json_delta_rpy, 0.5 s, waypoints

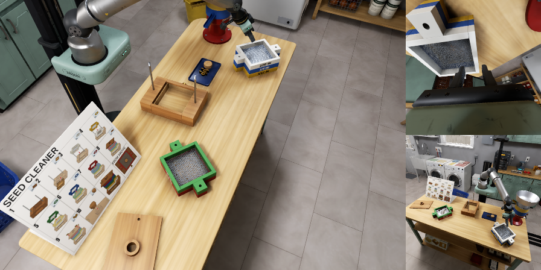R 670 429 124, 36 33 -87, -68 73 0, 40. Base. Camera 953 -800 1052, -22 53 -82, 91 41 1

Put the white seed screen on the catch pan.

{"arm": {"position": {"x": 13.3, "y": 22.1, "z": -15.8}, "rotation": {"roll": 0.3, "pitch": -0.3, "yaw": 0.6}}, "base": {"forward": 0.0, "left": -0.6, "turn_left": 0.0}}
